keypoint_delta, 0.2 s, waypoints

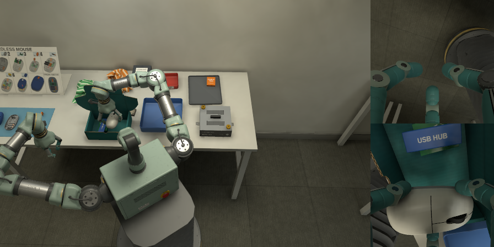R -426 1294 1014, 0 100 0, 71 -1 71, 69, tips 0 -38 146, 35 20 146, -42 25 147. L -663 1240 769, 0 100 0, 68 0 73, 29, tips 0 23 146, 20 -11 147, -20 -11 147. Base. Camera 1413, -1 80 60, 100 1 0

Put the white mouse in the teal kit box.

R484571508517501506486501492t499503499i485499497m522491496 L500500499504499506498500500t500500500i500500500m500500500 B500500500
